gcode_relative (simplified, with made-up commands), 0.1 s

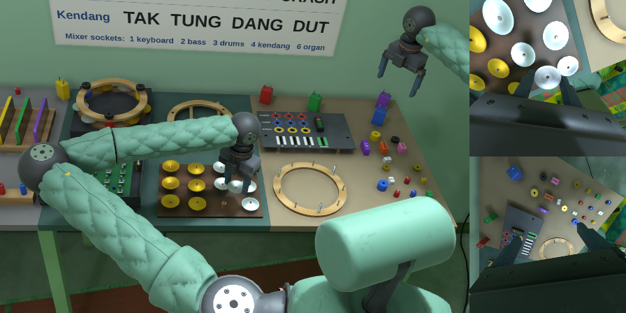R 922 -171 282, 0 0 -100, -68 -73 0, 110. L 600 269 75, 0 0 -100, -50 -87 0, 50. Base. Camera -487 271 1166, 74 1 -67, 10 -99 10

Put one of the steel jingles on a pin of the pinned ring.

T1 G91 G1 X0.6 Y-0.4 Z-0.5
T2 G91 G1 X15.9 Y-17.5 Z-0.1 A0.0 B0.1 C-0.4 S42.3
